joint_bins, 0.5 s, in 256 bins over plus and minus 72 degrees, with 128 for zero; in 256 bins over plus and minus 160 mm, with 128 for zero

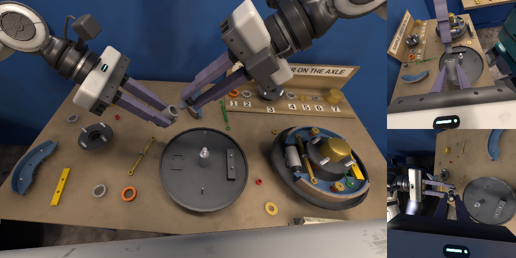R joints 107 53 -94 122 118 -49 71, 393 -23 267, 8 70 -71, -9 -70 -71, 23. L joints 95 52 -93 112 125 -55 -47, 401 42 206, -9 -70 -71, -99 12 0, 28. Torso joints 368. Base. Head -4 54. Camera 143 -5 507, 58 -4 -81, -7 -100 0

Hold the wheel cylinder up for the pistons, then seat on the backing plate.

126 124 126 127 124 132 131 0 128 128 128 128 128 128 128 1 128 128 128 128 128 128
